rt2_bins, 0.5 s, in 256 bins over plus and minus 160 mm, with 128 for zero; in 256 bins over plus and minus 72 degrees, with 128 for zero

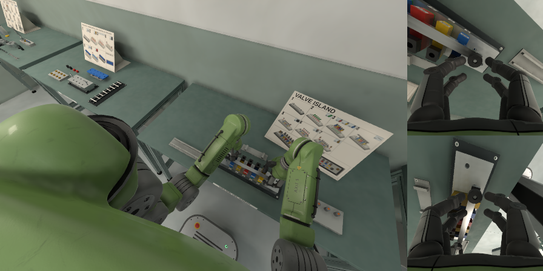R 450 -96 102, -4 10 -99, -95 -30 0, 34, tips 18 -25 147, 18 25 147, -18 25 146, -18 -24 147. L 469 122 103, 10 5 -99, -49 87 0, 34, tips 18 26 147, 18 -25 147, -18 -24 147, -18 25 146. Base. Camera 95 37 774, 49 30 -82, 52 -86 0

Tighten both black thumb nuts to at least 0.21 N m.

0 120 117 128 127 128 235 185 128 128 128 128 128 128 128 128 128 128 128 128 117 134 127 128 129 226 185 128 128 128 128 128 128 128 128 128 128 128 128 128 128 128
